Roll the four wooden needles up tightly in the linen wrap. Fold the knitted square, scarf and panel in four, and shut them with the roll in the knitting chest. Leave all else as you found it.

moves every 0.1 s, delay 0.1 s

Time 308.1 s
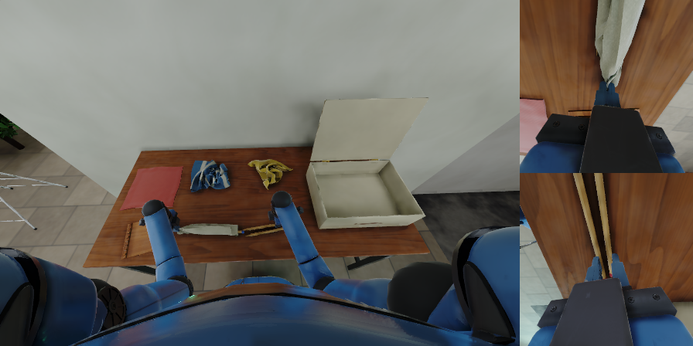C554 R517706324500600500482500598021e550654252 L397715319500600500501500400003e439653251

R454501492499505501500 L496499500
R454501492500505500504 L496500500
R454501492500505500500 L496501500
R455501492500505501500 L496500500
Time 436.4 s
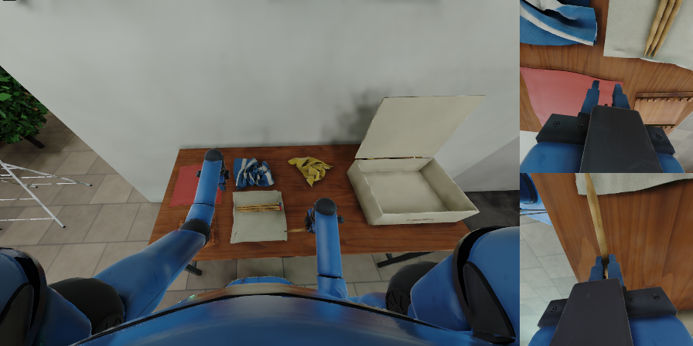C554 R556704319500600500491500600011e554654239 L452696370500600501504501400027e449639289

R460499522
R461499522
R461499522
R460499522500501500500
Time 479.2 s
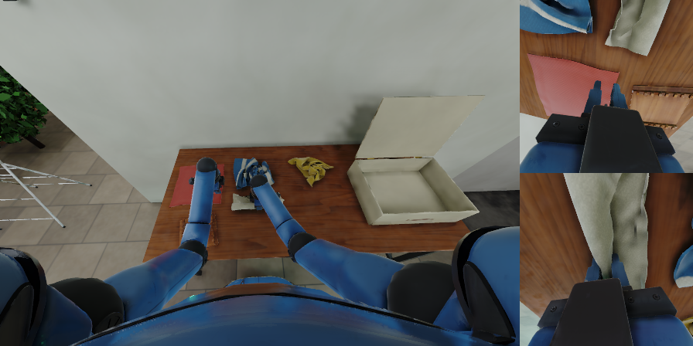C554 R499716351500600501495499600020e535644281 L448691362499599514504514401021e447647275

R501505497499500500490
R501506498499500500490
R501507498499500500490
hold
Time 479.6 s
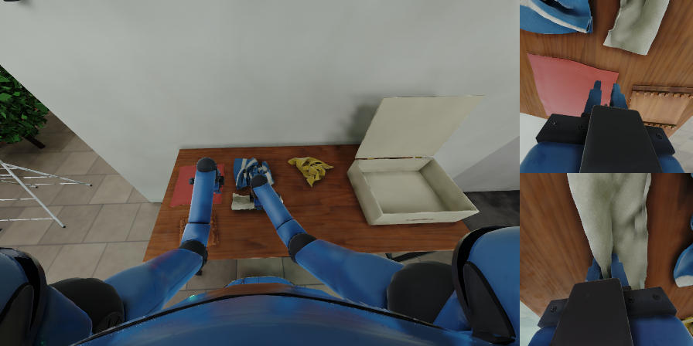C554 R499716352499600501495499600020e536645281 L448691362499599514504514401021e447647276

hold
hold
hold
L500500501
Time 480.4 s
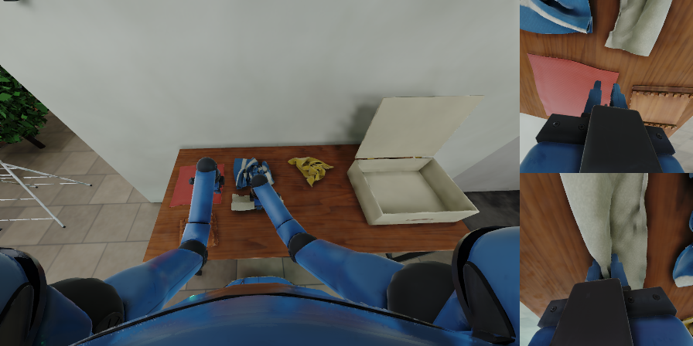C554 R499716352499600501496499600019e536645281 L448691362499599514504514401021e447647276

hold
hold
hold
hold
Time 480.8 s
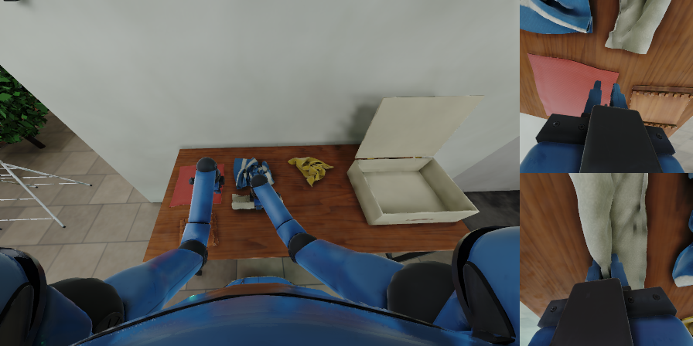C554 R499716352499600501496499600020e536645281 L448691362499599514504514401021e447647276

hold
hold
hold
hold
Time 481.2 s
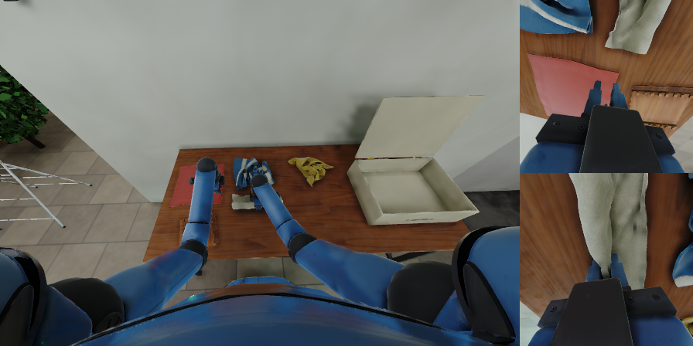C554 R499716352499600501496499600020e536645281 L448691362499599514504514401021e447647276

hold
hold
hold
R502506498
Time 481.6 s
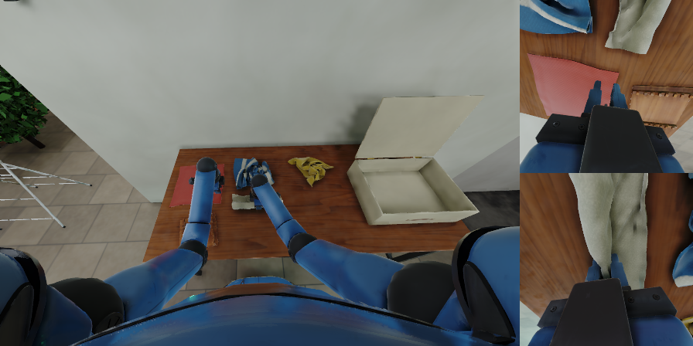C554 R499716352499600501496499600020e536645281 L448691362499599514504514401021e447647276

R502505498
R502503498
R502501499
R502500499
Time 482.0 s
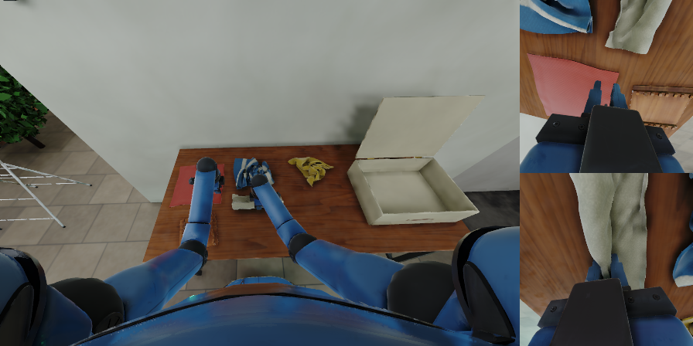C554 R499715351499600500495500600019e536645280 L448691362499599514504514401021e447647275

R502498499
R501497499
R500495500
R500493500
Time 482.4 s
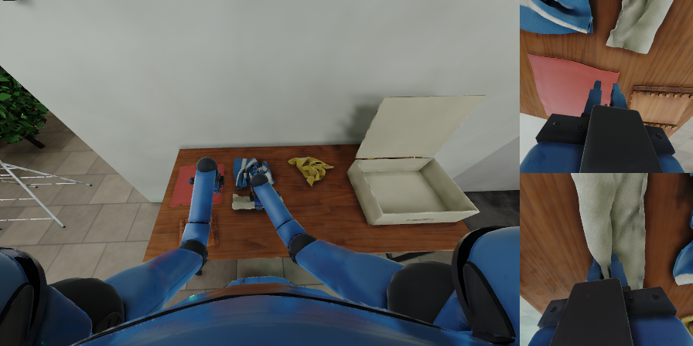C554 R500714351500600500496500600019e536645280 L448691362499599514504514401021e447647275

R500493500
R500493500
R500492500
R500493500
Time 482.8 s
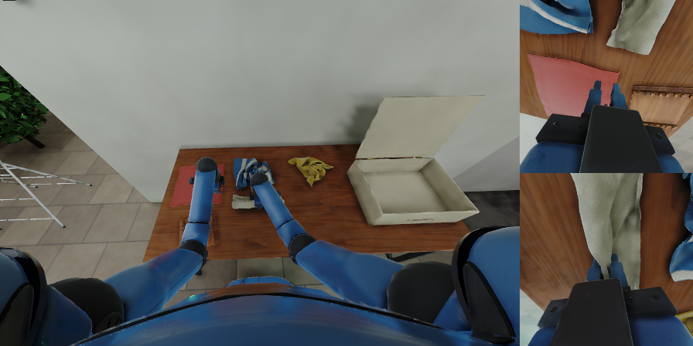C554 R500711351500600500496500600019e536645280 L448691362499599514504514401021e447647275

R500494500
R500495500
R500497500
hold
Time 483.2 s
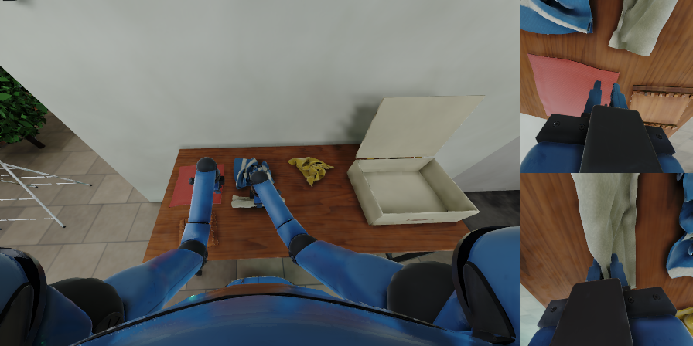C554 R500709351500600500496500600019e536645280 L448691362499599514504514401021e447647275

hold
hold
R500499500
hold
hold
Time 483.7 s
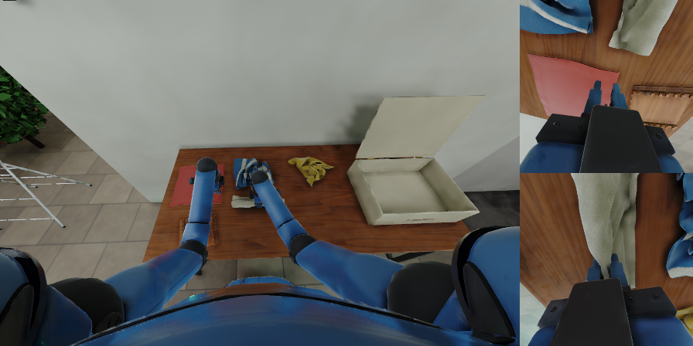C554 R500709351500600500496500600019e536645280 L448691362499599514504514401021e447647275

hold
hold
hold
hold
hold
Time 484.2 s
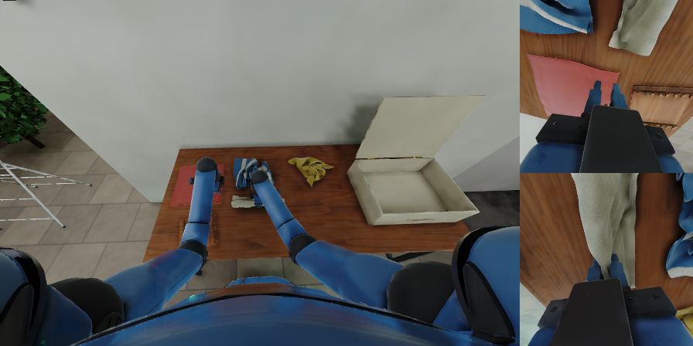C554 R500709351500600500496500600018e536645280 L448691362499599514504514401021e447647275

hold
hold
hold
hold
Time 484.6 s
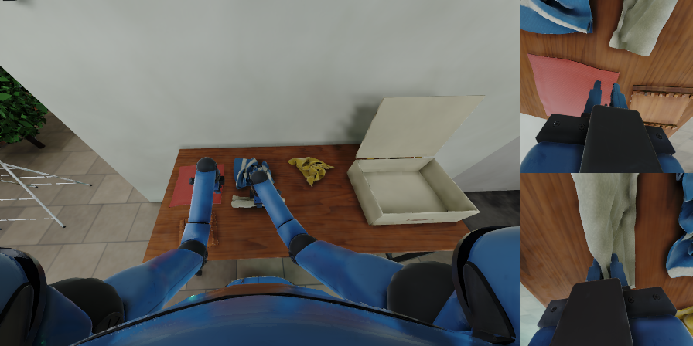C554 R500709351500600500496500600018e536645280 L448691362499599514504514401021e447647275

hold
hold
hold
hold
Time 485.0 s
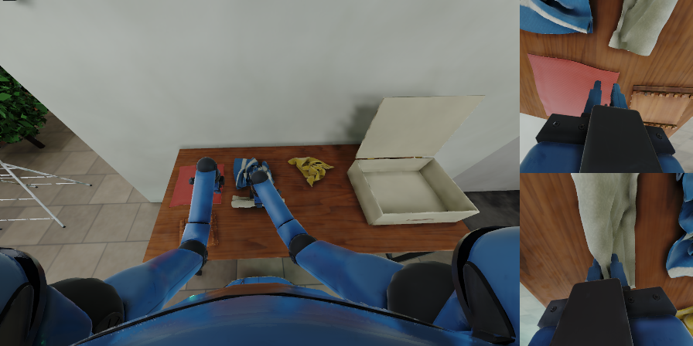C554 R500709351500600500496500600018e536645280 L448691362499599514504514401021e447647275

hold
hold
hold
hold
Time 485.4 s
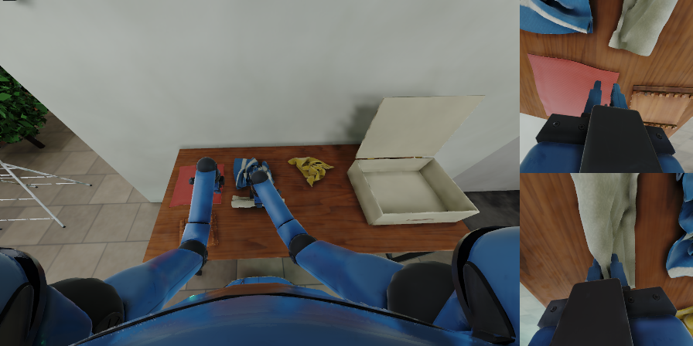C554 R500709351500600500496500600018e536645280 L448691362499599514504514401021e447647275

hold
hold
hold
hold
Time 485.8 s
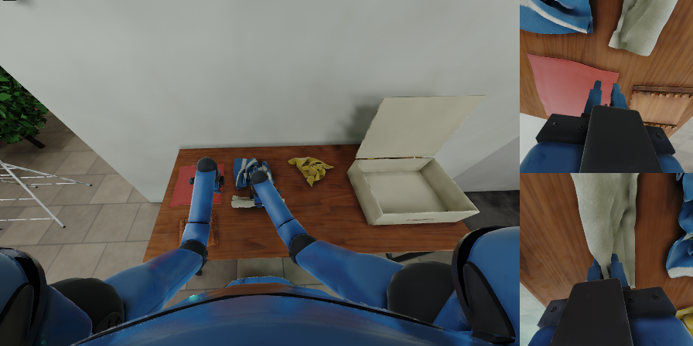C554 R500709351500600500496500600018e536645280 L448691362499599514504514401021e447647275

hold
hold
R500498500501500500500 L499497498501499499500
R500496500 L499495496502499499500
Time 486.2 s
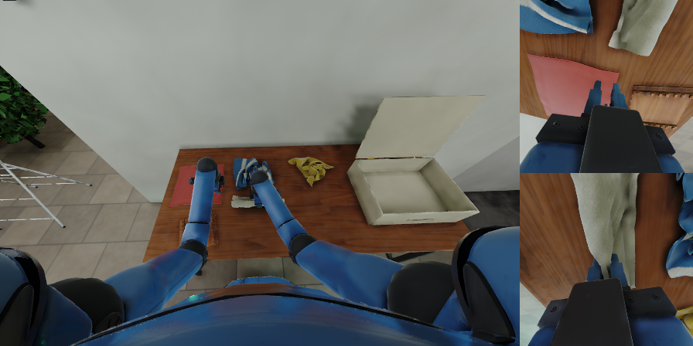C554 R500709351500600500496500600018e536645280 L448691362499599514504514401021e447647275

R500493499502500500500 L498493493503498500500
R500491499503500500500 L498490491504497500500
R500490500503500500500 L498488490504497499500
R500489500504500500500 L497488490504497499503
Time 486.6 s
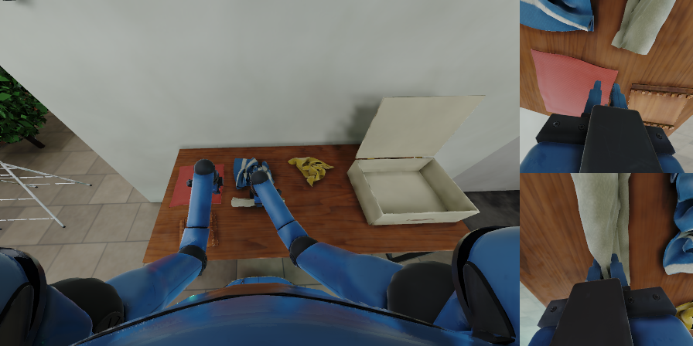C554 R500706351500600504496496600018e537646277 L447687359499598519508519402021e447649269

R500488500504500500500 L497488490505497499500
R500489500503500500500 L497487489505497499500
R500489500503500500500 L497487489505496500500
R500489500504500500500 L497488489505496500500
